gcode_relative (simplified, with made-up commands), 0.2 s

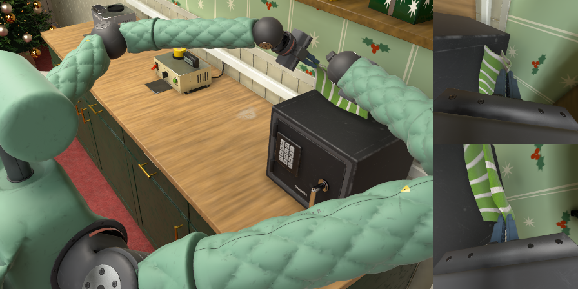R 910 -275 429, 82 -1 -58, 57 -14 81, 5. L 961 -74 426, 72 -37 -58, 57 -15 80, 4. Camera -107 -620 983, 60 53 -60, 66 -75 -1

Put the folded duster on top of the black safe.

T1 G91 G1 X24.8 Y-22.3 Z-8.9 A-2.0 B-6.6 C0.1 S4.9
T2 G91 G1 X24.3 Y-22.1 Z-8.8 A-1.8 B-6.5 C0.0 S0.0
